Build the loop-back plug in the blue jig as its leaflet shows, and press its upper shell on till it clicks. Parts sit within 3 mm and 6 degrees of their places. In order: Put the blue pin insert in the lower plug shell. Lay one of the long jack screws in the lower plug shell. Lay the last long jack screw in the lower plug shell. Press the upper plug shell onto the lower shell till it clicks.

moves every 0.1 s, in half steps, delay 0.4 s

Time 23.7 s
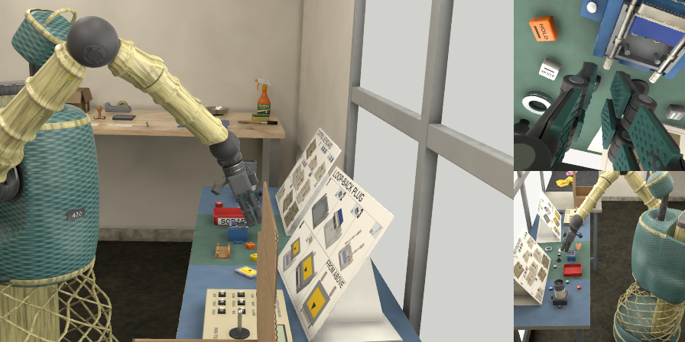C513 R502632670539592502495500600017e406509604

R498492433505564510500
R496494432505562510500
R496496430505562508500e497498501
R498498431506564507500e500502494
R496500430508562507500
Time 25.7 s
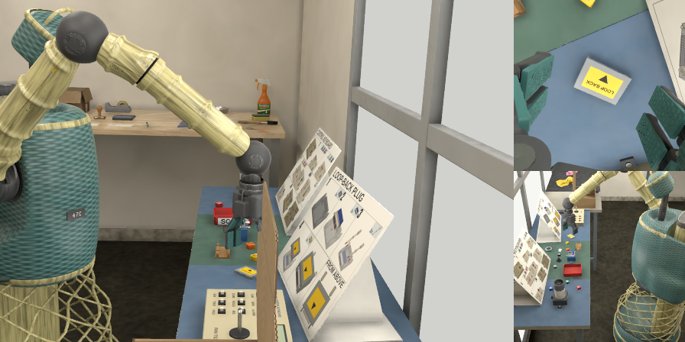C513 R499635608499600498578500438090e402507599

hold
R499500502500500500500
R499508502500500500483
R499518502
R499526502
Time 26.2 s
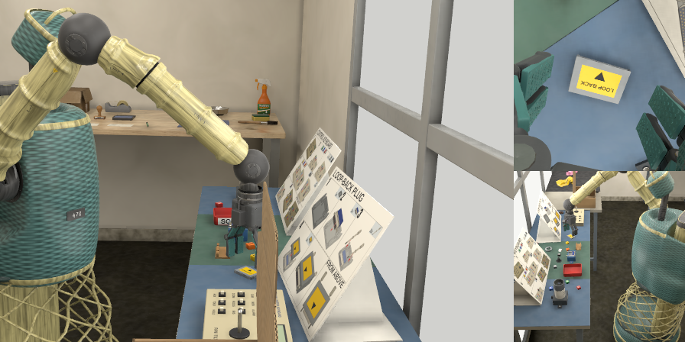C513 R499638606500600500570500429090e403508599

R500524500e510512491
R500518500e508510490
R500516500e508508496
R499514502e506506500
R500506500e502504501
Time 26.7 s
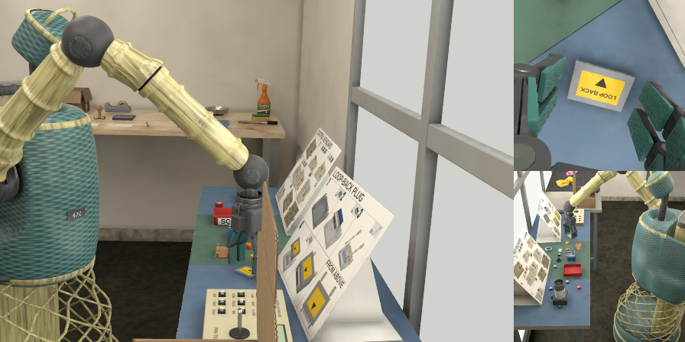C513 R499643607500600500570500429073e405509600

hold
R500498500
R500500500500500500460
R500500500500500500460
R500498500500500500460
